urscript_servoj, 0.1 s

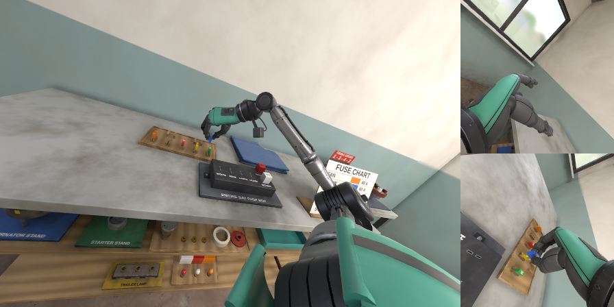R joints 139 104 -89 105 98 -70 -50, 517 -519 882, 32 -34 -89, 74 68 1, 2, tips 14 38 124, 23 55 125, 6 56 125, -10 42 57, -22 41 51. L joints 52 19 -28 145 -17 -75 112, 567 79 999, 77 -64 -2, -63 -75 -20, 96, tips 15 12 123, 24 -105 124, 6 -106 125, -10 -40 66, -21 -39 60. Torso joints 54. Base. Head -59 14. Camera 239 -80 1088, 35 -84 -42, -78 -51 36
servoj([2.4206, 1.8121, -1.5469, 1.8349, 1.7167, -1.2278, -0.8732]) # right
rq_move(249) # right
set_thumb([0.014, 0.038, 0.124]) # right
set_index([0.023, 0.055, 0.125]) # right
set_middle([0.006, 0.056, 0.125]) # right
set_ring([-0.010, 0.042, 0.057]) # right
set_little([-0.022, 0.041, 0.051]) # right
servoj([0.9100, 0.3270, -0.4826, 2.5255, -0.2893, -1.3150, 1.9510]) # left
rq_move(0) # left
set_thumb([0.015, 0.012, 0.123]) # left
set_index([0.024, -0.105, 0.124]) # left
set_middle([0.006, -0.106, 0.125]) # left
set_ring([-0.010, -0.040, 0.066]) # left
set_little([-0.021, -0.039, 0.060]) # left
set_torso([0.054])
set_base([0.000, 0.000, 0.0000])
set_head([-1.0368, 0.2409])

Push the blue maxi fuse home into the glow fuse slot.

servoj([2.5119, 1.9557, -1.5579, 1.8992, 1.7440, -1.3408, -0.9497]) # right
rq_move(255) # right
set_thumb([0.022, 0.081, 0.098]) # right
set_index([0.019, 0.032, 0.114]) # right
set_middle([0.005, 0.034, 0.112]) # right
set_ring([-0.010, 0.042, 0.056]) # right
set_little([-0.021, 0.041, 0.051]) # right
servoj([0.8879, 0.3324, -0.4839, 2.5213, -0.2979, -1.2969, 1.9594]) # left
set_index([0.023, -0.106, 0.124]) # left
set_ring([-0.010, -0.041, 0.066]) # left
set_torso([0.058])
